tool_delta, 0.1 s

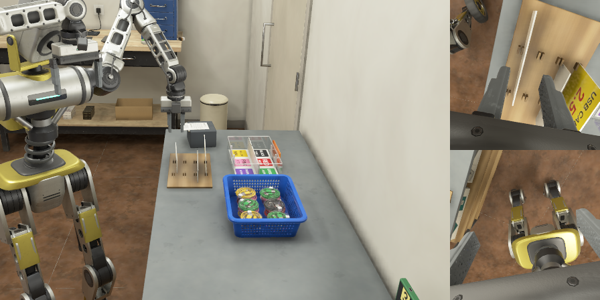R -388 385 1251, 0 100 0, -73 0 -68, 110. L -161 658 1644, 0 100 0, 99 0 13, 34. Base. Camera 805, 1 41 91, 100 -4 0

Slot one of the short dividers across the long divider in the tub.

L500501512500500501486 B500500500
